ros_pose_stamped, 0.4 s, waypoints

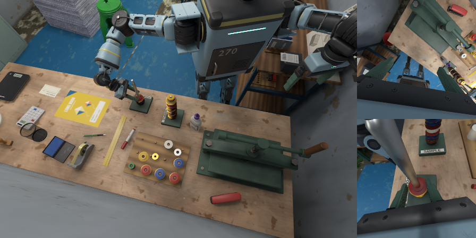R 84 -558 102, 16 69 -71, 97 -23 0, 45. L 427 61 496, 0 0 -100, 0 -100 0, 110. Base. Camera 694 -418 985, -42 7 -91, 20 98 -1
right_pose: {position: {x: 0.0841, y: -0.5578, z: 0.1019}, orientation: {x: -0.724, y: -0.574, z: -0.302, w: 0.238}}
right_gripper: {position: 0.0449}
left_pose: {position: {x: 0.4268, y: 0.0608, z: 0.4959}, orientation: {x: -1.000, y: 0.000, z: 0.001, w: 0.000}}
left_gripper: {position: 0.1100}
base: {forward: 0.0000, left: 0.0000, turn_left: 0.000}

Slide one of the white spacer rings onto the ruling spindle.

right_pose: {position: {x: 0.1321, y: -0.5841, z: 0.1106}, orientation: {x: -0.721, y: -0.576, z: -0.302, w: 0.239}}
right_gripper: {position: 0.0574}
left_pose: {position: {x: 0.4268, y: 0.0607, z: 0.4960}, orientation: {x: -1.000, y: 0.000, z: 0.001, w: 0.001}}
